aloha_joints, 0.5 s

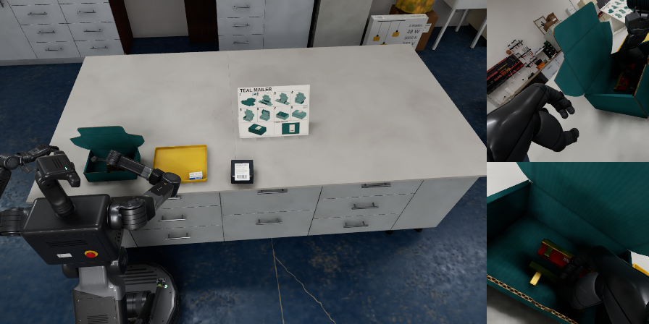R joints 59 20 -65 99 32 -85 67, 510 -12 20, -8 12 -99, 100 1 -8, 7, tips 16 36 124, 24 57 126, 6 57 125, -10 42 56, -22 42 51. L joints 27 56 -9 110 83 -56 -18, 505 275 152, 32 -28 -90, -69 59 -43, 24, tips 15 -27 124, 24 -66 125, 6 -66 125, -10 -40 66, -21 -39 60. Torso joints 274. Base. Camera -705 -598 1466, 65 -5 -76, -8 -100 0
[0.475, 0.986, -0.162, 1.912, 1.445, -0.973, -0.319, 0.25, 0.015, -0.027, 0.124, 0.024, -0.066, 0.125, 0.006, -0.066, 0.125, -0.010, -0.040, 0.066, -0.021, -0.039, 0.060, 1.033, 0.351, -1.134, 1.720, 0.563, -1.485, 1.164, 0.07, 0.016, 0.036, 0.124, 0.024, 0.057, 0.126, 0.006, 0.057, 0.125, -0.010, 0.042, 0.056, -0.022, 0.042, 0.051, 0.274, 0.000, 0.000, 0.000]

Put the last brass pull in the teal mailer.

[0.476, 0.986, -0.162, 1.911, 1.445, -0.973, -0.319, 0.25, 0.015, -0.027, 0.124, 0.024, -0.066, 0.126, 0.006, -0.066, 0.125, -0.010, -0.040, 0.066, -0.021, -0.039, 0.060, 1.031, 0.351, -1.134, 1.715, 0.568, -1.483, 1.162, 0.12, 0.015, 0.033, 0.124, 0.024, 0.060, 0.126, 0.006, 0.060, 0.125, -0.010, 0.042, 0.056, -0.021, 0.041, 0.052, 0.274, 0.000, 0.000, 0.000]
